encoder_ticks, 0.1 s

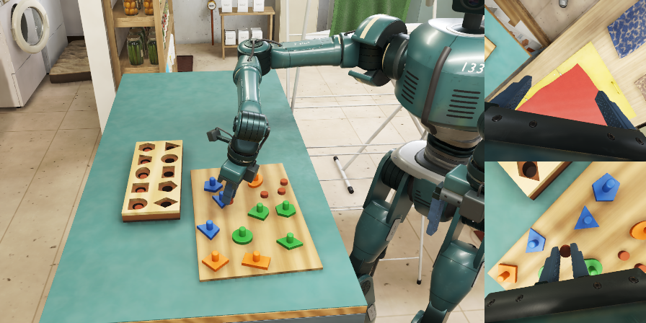R joints 86 44 -96 91 -107 88 116, 521 -274 75, 10 -24 -97, -92 -40 1, 19. L joints 103 50 -89 95 -80 100 -134, 479 254 240, 0 0 -100, 0 100 0, 110. Torso joints 445. Base. Camera 1133 421 755, -58 -62 -53, -73 69 0
3028,2547,957,3086,836,3053,3362,19,3221,2612,1039,3123,1132,3191,524,110,445,0,0,2048

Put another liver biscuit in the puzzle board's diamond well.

3046,2549,937,2982,850,3019,3267,18,3225,2610,1041,3121,1135,3196,524,110,442,0,0,2048
